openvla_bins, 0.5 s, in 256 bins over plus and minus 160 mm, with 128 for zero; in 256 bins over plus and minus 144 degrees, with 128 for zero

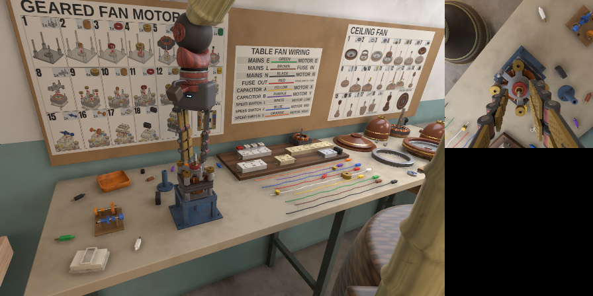R -70 12 626, -3 91 40, -93 -17 31, 34. Camera 459, 4 -91 -41

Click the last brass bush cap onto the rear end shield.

185 102 142 128 121 125 97
